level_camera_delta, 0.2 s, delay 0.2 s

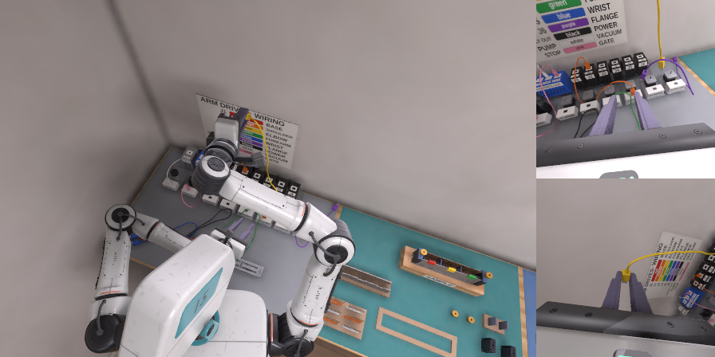R -49 594 539, 19 35 92, -7 94 -34, 17. L -55 1099 439, 39 57 72, 88 0 -48, 38. Base. Camera 1274, 2 86 51, 100 -3 0

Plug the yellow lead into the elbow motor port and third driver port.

R498499500500499500483 L501501500500500500500 B500500500
